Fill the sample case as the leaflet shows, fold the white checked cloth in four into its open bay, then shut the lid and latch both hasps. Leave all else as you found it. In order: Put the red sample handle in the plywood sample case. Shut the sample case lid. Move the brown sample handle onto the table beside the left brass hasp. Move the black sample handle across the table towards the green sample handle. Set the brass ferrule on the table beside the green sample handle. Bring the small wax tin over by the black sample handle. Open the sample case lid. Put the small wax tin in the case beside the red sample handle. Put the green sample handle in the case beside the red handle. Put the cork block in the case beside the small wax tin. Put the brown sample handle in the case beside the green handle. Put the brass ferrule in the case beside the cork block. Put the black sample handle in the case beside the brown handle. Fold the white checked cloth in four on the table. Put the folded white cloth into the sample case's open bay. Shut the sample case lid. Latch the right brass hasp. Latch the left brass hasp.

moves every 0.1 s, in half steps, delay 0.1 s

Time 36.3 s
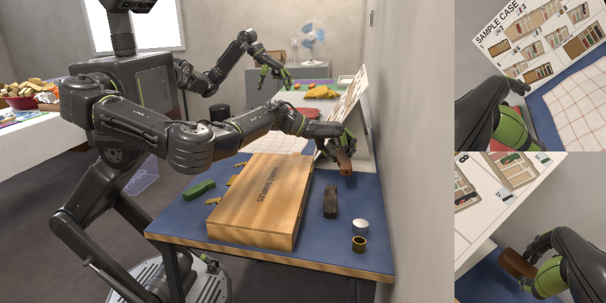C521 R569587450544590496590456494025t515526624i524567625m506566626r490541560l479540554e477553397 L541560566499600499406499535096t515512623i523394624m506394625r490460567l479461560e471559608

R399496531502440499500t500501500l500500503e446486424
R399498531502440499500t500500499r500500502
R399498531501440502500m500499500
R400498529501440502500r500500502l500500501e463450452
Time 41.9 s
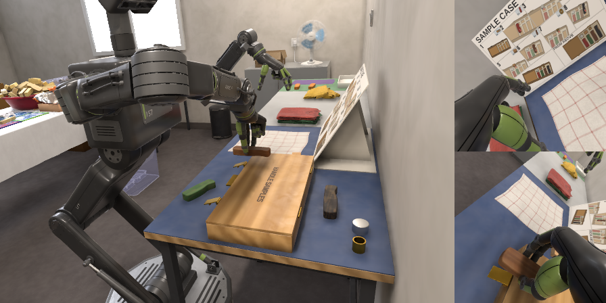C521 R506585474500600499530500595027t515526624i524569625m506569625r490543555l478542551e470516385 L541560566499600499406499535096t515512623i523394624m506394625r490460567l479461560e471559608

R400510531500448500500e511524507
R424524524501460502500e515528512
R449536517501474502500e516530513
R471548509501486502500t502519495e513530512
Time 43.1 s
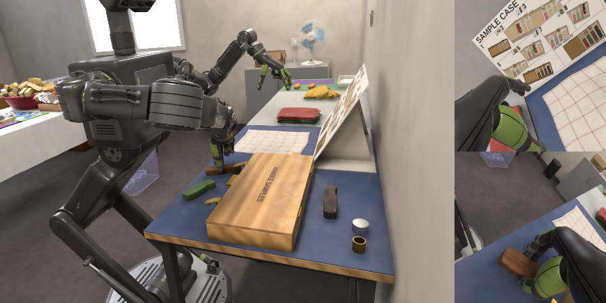C521 R486603481500600500492500600027t515526624i524569625m506569625r490543555l478542551e474529388 L541560566499600499406499535096t515512623i523394624m506394625r490460567l479461560e471558608

R497494499t500505499i500498499m500498499 L507512416t500488501i500515501m500512500
R499478498t500499500i500501500m500501500 L511516391501498497500t500487501i501514501m500512500
R499462498t500497500i500503500m500503500 L512516389t500487500i501511500m500512500
R499468498t500495500i500505500m500505500 L505510428t500488500i500511500m500512500
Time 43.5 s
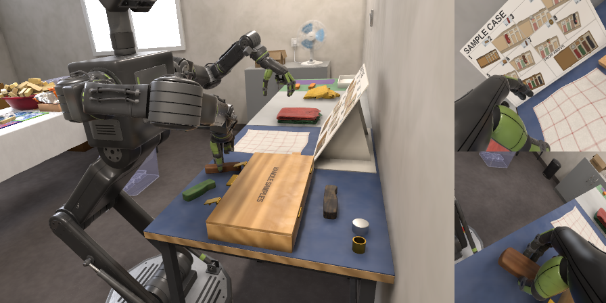C521 R486600481500600500492500600031t515524624i524570625m506570625r490543555l478542551e474528388 L543563549499600500406499534077t515500624i524409626m506406625r490460567l479461560e475550609

R497486499t500493500i500506500m500506500r500498504l500499504 L499502475t500488500i500510500m500512500e512490498
Rt500495500i500504500m500503500l500499503 L499500496t500495500i500501500m500502500r500500499e508532493
Rm500501500r500498507l501498505 Lt501484499i499506500m500506499r500500497l500500498e509538490
Rl500499502 Lt500498500i500502500m500502500r500500499l500500499e510538488
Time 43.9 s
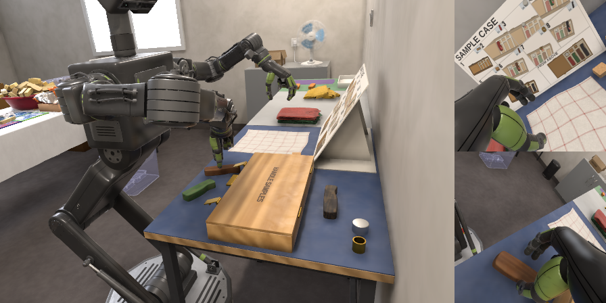C521 R485597481500600500492500600042t515518624i524576625m506576625r490541559l478541554e473527387 L544565543499600499406500534056t515488624i524418626m506416625r490460566l479461560e479543609

Rr500500502l500500502 L497498497t500488499i499509499m500509499r500500498l500500499e513546482
Rt500499500i500501500m500501500r500500502l500500502 L498498494t499505500i500499499m500501500r500500501l500500501e515544482
R499484492r500500502 L501502474i500498500
R498466484500504500500 L503506450e531472491
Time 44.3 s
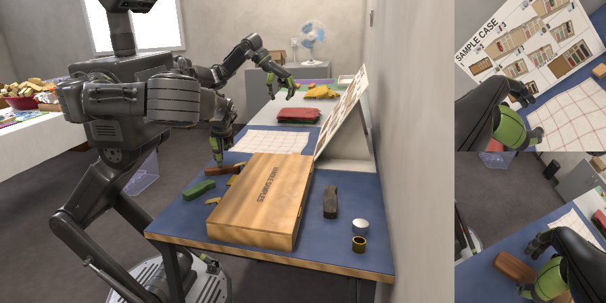C521 R486597481500600500492500600043t515518624i524576625m506576625r490541563l478540557e473526387 L544565542500600499406500534044t515481624i523423625m506422625r490460565l479461559e481552606

R496456478500506500500r500500502l501500502 L502508437e545494477
R495458470500510500500 L504512426
R498470437500518500500e446472446 L508518405
R496484403500528500500 L509518386
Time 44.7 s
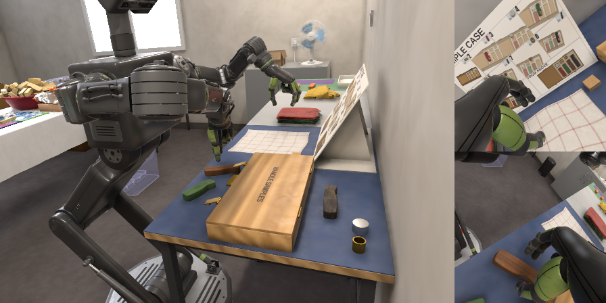C521 R485589475500600500498500600044t515517624i524577625m506576625r490541566l479540559e469522382 L545568529499600499406500534050t515486624i523421625m506421625r490460566l479461559e491552601

R494490385500534500500l500499501 L509520375
R491492384500534500500 L509520375502498499500
R492492388498534501500e385504438 L509522379
R495492389498534501500e384504451 L507522382
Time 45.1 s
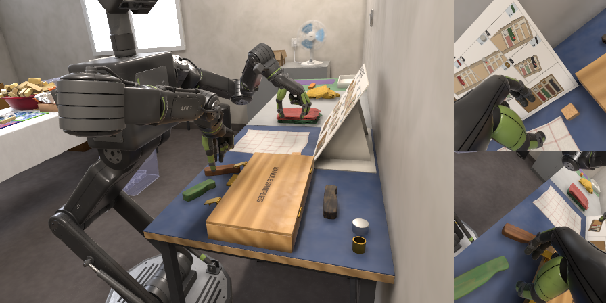C521 R484587450501600501523499597044t515517624i524577625m506576625r490541566l478539560e447520365 L548573502499600500406499533050t515486624i523421625m506421625r490460566l479461559e509564577

R495490389498532501500e384510462 L507522382
R495490389500532500500e380516470 L509522381499498498500
R496492386500534500500 L511522381
R496492386498534501500 L509524381
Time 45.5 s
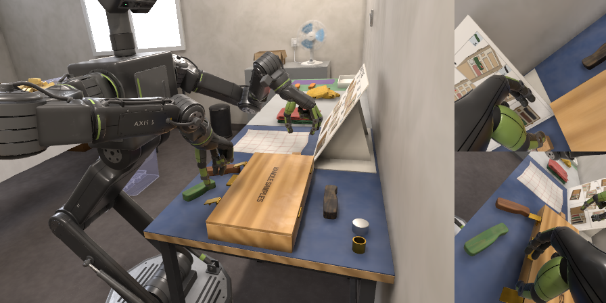C521 R483585426501600501547499588044t515517624i524577625m506576625r490541566l478539560e421523356 L550578477499600500405499532050t515486624i523421625m506421625r490460566l479461559e517567553

R497492388498534501500 L509524381
R496492391498534501500 L510524383499498498500
R496492391498534501500 L512522383e503472405
R496490391498532501500 L512522383e500464408
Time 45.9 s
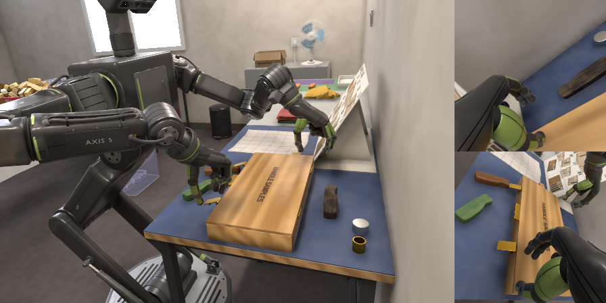C521 R482584401500600500568500574044t515517624i524577625m506576625r490541566l478539560e400528356 L552584450499600501405499531050t515486624i523421625m506421625r490460566l479461559e518567530

R496490391498532501500 L513522386e488470404
R496490397498532501500 L510524396
R497492412500528500500 L507528427
R496494433500520500500 L504530460e487492464
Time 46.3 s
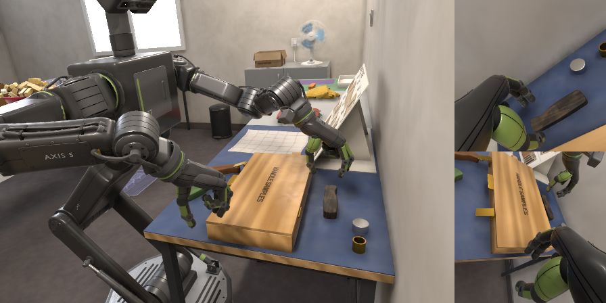C521 R481583378500600500583500556044t515517624i524577625m506576625r490541566l478539560e389531358 L555589426499600501405499531050t515486624i523421625m506420625r490460566l479461559e516560509

R498494467498512501500 L503520486497498499500e496494489
hold
hold
hold
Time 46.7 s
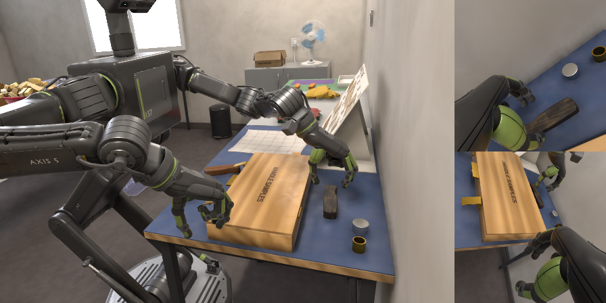C521 R481582371500600500587500549044t515517624i524577625m506576625r490541566l478539560e387531358 L555593423500600500405500530050t515486624i523421625m506420625r490460566l479461559e515558504

R500498500
hold
R499498503 L500498504
L500496504
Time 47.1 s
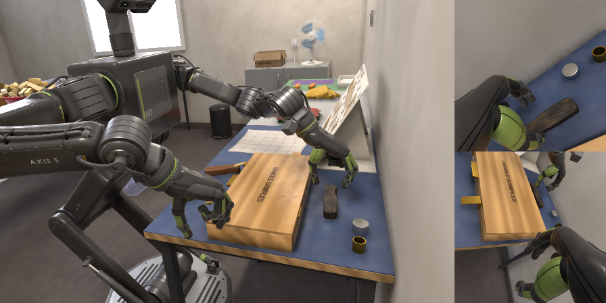C521 R481582371500600500587500549044t515517624i524577625m506576625r490541566l478539560e387531358 L555593423500600500405500530050t515486624i523421625m506420625r490460566l479461559e515559504

hold
hold
hold
L499512496e500494496
L497526491e499494492
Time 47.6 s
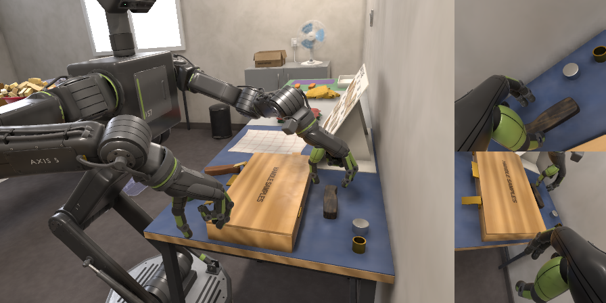C521 R481582371500600500587500549044t515517624i524577625m506576625r490541566l478539560e387531358 L555593423500600500405500530050t515486624i523421625m506420625r490460566l479461559e515559504

L497536491e500494494
L498538494e500494496
L502536499e502494499
L501532502e502494499
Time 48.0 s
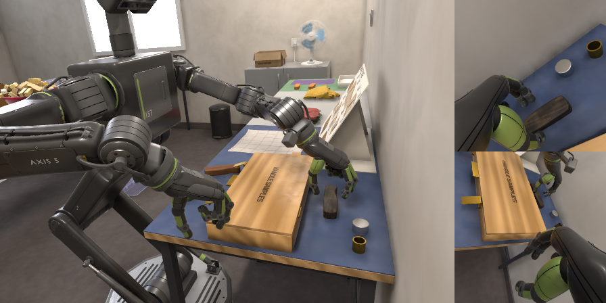C521 R481582371500600500587500549044t515517624i524577625m506576625r490541566l478539560e387531358 L555600421500600500405500530050t515486624i523421625m506420625r490460566l479461559e515557504

L499518503e500496500
L499504503
hold
L499498503t500494500i500506500m500505500
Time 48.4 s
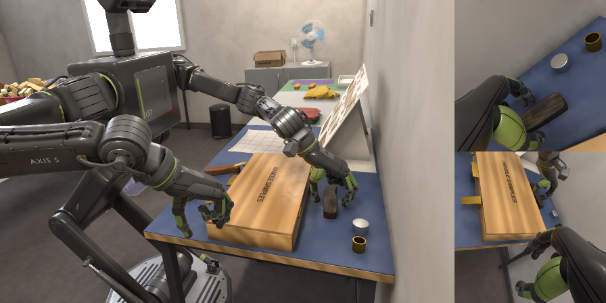C521 R481582371500600500587500549044t515517624i524577625m506576625r490541566l478539560e387531358 L555605421500600500405500530050t515486624i523421625m506420625r490460566l479461559e515556504

Lt500487500i500512500m500511500
Li500512500m500511500
Lt501498500i500502500m500501500
Lt501489497i500505498m500504498r500500499l500500499
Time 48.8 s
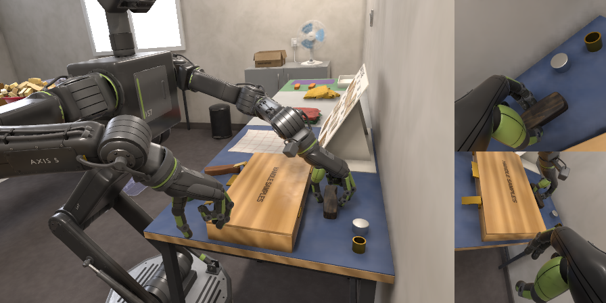C521 R481582371500600500587500549044t515517624i524577625m506576625r490541566l478539560e387531358 L555605421500600500405500530031t515476624i523430626m506430625r490460566l479461559e515557504

Lt503476492i499512496m500509496r500500497l501500497
Lt503468488i498516495m500514495
Lt503471489i498516495r500500497l501499497
Lt504470489i498519495m499514495r500500497l501499498
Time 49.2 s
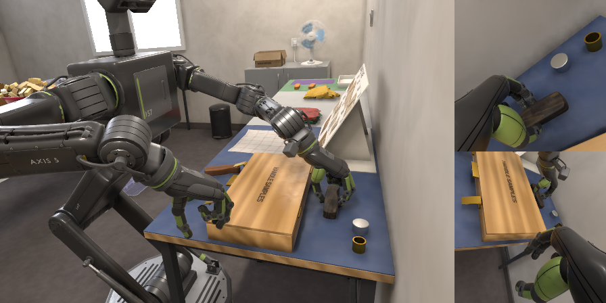C521 R481582371500600500587500549044t515517624i524577625m506576625r490541566l478539560e387531358 L555605421500600500405500530026t515472623i524431625m506431624r490460563l479461557e515557504

Lm499515495l500500498
Lt504471489m500514495r500500497l500500498
L499494503t503473490i498516495m500512496l500500498
L499474503t503476492i498514496m500510497r500499497l500499498e508478499
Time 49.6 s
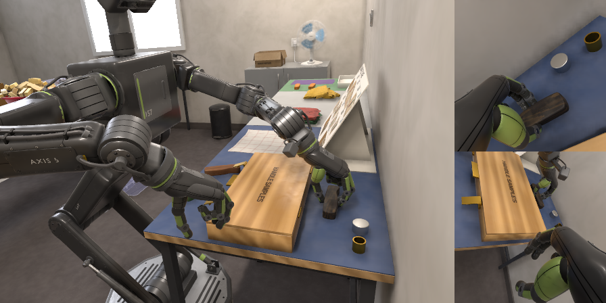C521 R481582371500600500587500549044t515517624i524577625m506576625r490541566l478539560e387531358 L555605421500600500405500530026t515473623i524432625m506432624r490460560l479460554e515557504

L496450501499502498500t503478493i498513496m499509497l500499498e515462501
L485426501499506498500t503479494i498512497r500499498e517456504
L466418500500516500500t503481494m500508497r500499499l500499499
L430440496501532502500t503481495i498511497l500499499
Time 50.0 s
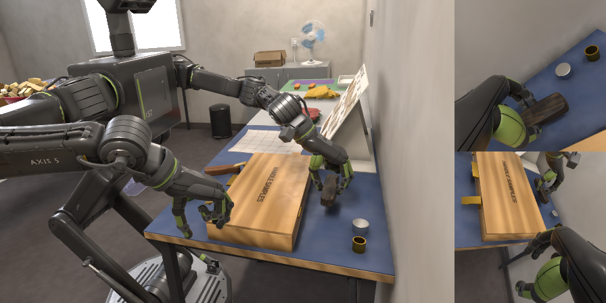C521 R481582371500600500587500549044t515517624i524577625m506576625r490541566l478539560e387531358 L553594420501600500406501533027t515474624i524432625m506432624r490459557l478459552e518550505

L399474493501548502500r499499499
L383492490500556500500r499499499
L381498489500558500500t502480494i499512497r500499499e504508516
L381500491503558501500r500499499e501506508
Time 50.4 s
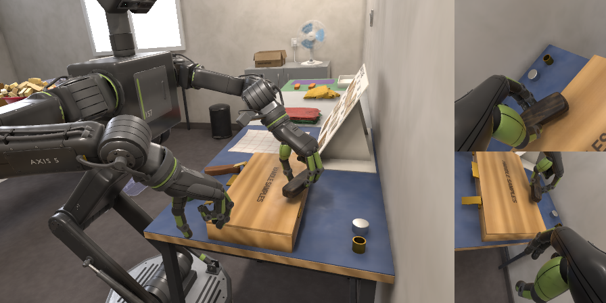C521 R481582371500600500587500549044t515517624i524577625m506576625r490541566l478539560e387531358 L532588419501600500423501564027t515474624i523431625m507432624r490458556l478458551e520550510

L381500491503558501500e497506499
L379500490501558502500e495508493
L379498490500558500500e493508486
L381500491500558500500e489506476
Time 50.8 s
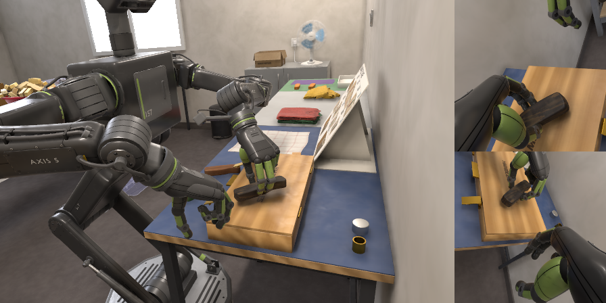C521 R481582371500600500587500549044t515517624i524577625m506576625r490541566l478539560e387531358 L506588416501600500457500590027t515474624i524432625m507432624r490457556l478458551e520551511

L381500491501558502500e488502473
L381500491501558502500e485498465
L381500491501556502500e485488459
L386502491500554500500e481488456
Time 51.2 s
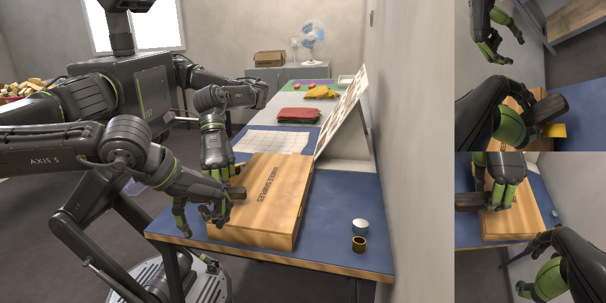C521 R481582371500600500587500549044t515517624i524577625m506576625r490541566l478539560e387531358 L480588414501600500499500600027t515474624i524432625m507432624r490457556l478458551e518552505

L397506492500550500500
L423518494500538500500
L451536499501524502500
L475546501501512502500
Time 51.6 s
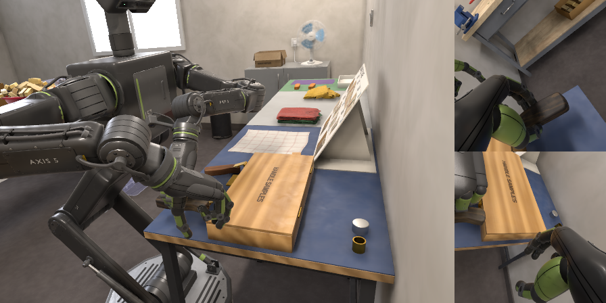C521 R481582371500600500587500549044t515517624i524577625m506576625r490541566l478539560e387531358 L461592412501600500531500595027t515474624i524432625m507432624r490457556l478458551e513551497

L490552502500504500500
L498552501
L501546502
L501526502
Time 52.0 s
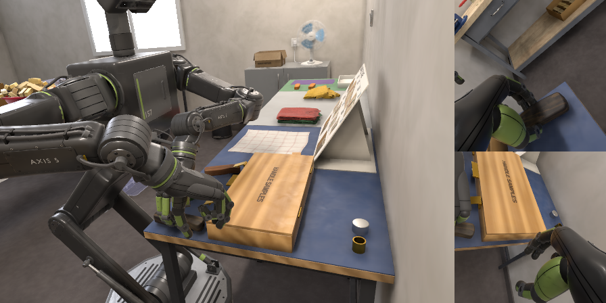C521 R481582371500600500587500549044t515517624i524577625m506576625r490541566l478539560e387531358 L459603412500600500535500594027t515474624i524432625m507432624r490457556l478458551e511557496

hold
L501504504500500500500t504479494
hold
L498498501
hold
